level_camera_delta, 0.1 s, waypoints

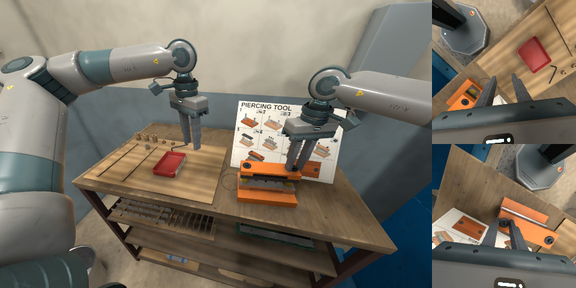R 258 325 355, 0 100 0, -99 0 -14, 28. L -83 276 421, 0 100 0, -72 0 69, 42. Base. Head 22 33. Camera 462, 0 55 83, 100 0 0

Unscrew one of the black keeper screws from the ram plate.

R500500500500502500511 L500500500 B500500500 E499500
